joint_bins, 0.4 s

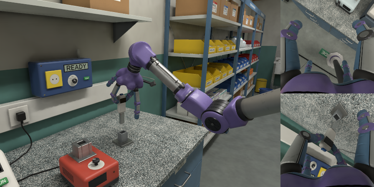R joints 47 27 79 58 -124 -33, 753 -532 239, 44 -20 -88, 40 91 0, 36, tips 0 -28 177, 122 0 175, 0 27 177, -122 0 175. L joints 17 125 130 -96 80 -11, 466 414 402, 41 15 -90, 84 -45 30, 195, tips 0 110 179, 110 0 179, 0 -110 179, -110 0 179. Camera 313 318 524, 36 -90 -26, -93 -37 1

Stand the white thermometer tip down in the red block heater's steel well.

147 103 137 132 84 158 27 128 129 127 124 128 130 128 128 128 132 128 130 128 128 128 128 128 128 255 128 128 128 128 128 128 128 128 128 128 128 128
